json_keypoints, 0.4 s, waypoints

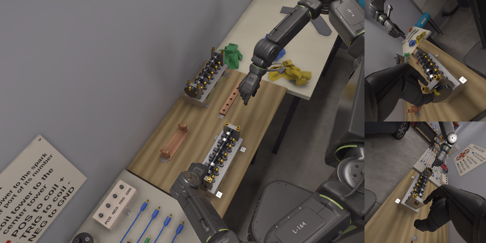R 413 -114 244, -1 -3 -100, 24 97 -3, 26, tips 13 13 104, 13 66 105, 5 37 62, -9 34 55, -18 33 50. L 462 258 184, 13 -1 -99, 7 100 0, 11, tips 13 -22 104, 13 -56 105, 5 -37 62, -8 -34 55, -18 -33 50. Base. Camera 275 560 1108, 33 -45 -83, -88 -46 -10
{"right": {"points": [413.4, -110.5, 364.2, 407.0, -136.7, 245.0, 418.2, -91.7, 243.6], "thumb": [12.6, 12.5, 104.3], "index": [12.9, 66.0, 104.9], "middle": [5.5, 37.0, 62.0], "ring": [-8.6, 34.2, 55.2], "little": [-18.1, 32.9, 50.0]}, "left": {"points": [445.6, 259.6, 302.7, 462.7, 273.9, 183.7, 460.6, 242.5, 183.8], "thumb": [12.8, -22.4, 104.4], "index": [12.7, -56.2, 105.2], "middle": [5.3, -36.7, 62.2], "ring": [-8.1, -34.2, 55.2], "little": [-17.8, -33.0, 49.9]}, "base": [0.0, 0.0, 0.000]}

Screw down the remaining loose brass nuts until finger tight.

{"right": {"points": [413.6, -110.4, 364.2, 407.2, -136.7, 245.0, 418.3, -91.6, 243.5], "thumb": [12.3, 12.1, 104.0], "index": [12.9, 65.3, 104.7], "middle": [5.5, 37.1, 61.8], "ring": [-8.7, 34.4, 54.2], "little": [-17.4, 33.1, 49.9]}, "left": {"points": [445.5, 260.0, 271.3, 463.3, 274.7, 152.5, 461.2, 243.3, 152.5], "thumb": [12.8, -22.4, 104.7], "index": [12.5, -56.6, 105.3], "middle": [5.3, -36.6, 62.2], "little": [-17.6, -33.0, 50.0]}, "base": [0.1, 0.1, 0.000]}
